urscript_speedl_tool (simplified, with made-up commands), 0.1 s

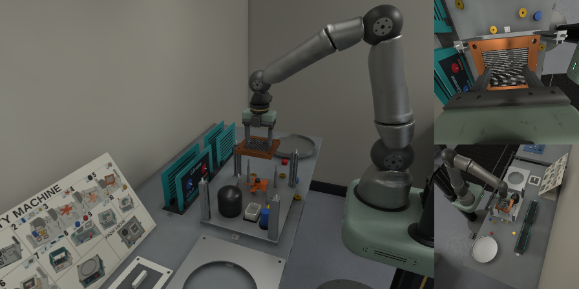R 132 450 916, 0 100 0, 91 0 -42, 72. Base. Camera 671, -2 44 90, 100 5 0

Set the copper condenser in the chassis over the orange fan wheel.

speedl(in_tool([-0.100, 0.027, 0.137, 0.00, 0.00, 0.00]), a=5)
rq_move(82)
set_base([0.000, 0.000, 0.00])
